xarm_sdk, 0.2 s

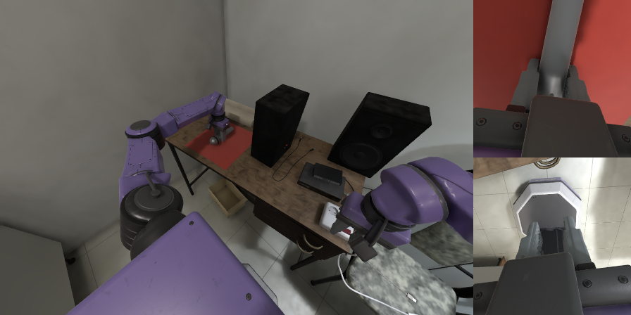R 363 -46 195, 0 0 -100, 12 -99 0, 30. L 494 576 22, 0 0 -100, 14 -99 0, 33. Base. Camera 105 56 596, 46 47 -76, 71 -70 0
right.set_servo_cartesian([363.4, -45.8, 195.1, -180.0, -0.3, 7.0])
right.set_gripper_position(271)
left.set_servo_cartesian([494.5, 575.7, 22.0, 179.9, -0.2, 7.9])
left.set_gripper_position(299)
base.move(0.0, 0.0, 0.0)

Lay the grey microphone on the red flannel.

right.set_servo_cartesian([363.3, -46.2, 194.8, -180.0, -0.2, 7.0])
left.set_servo_cartesian([494.3, 574.9, 19.7, 180.0, -0.3, 8.2])
left.set_gripper_position(3)
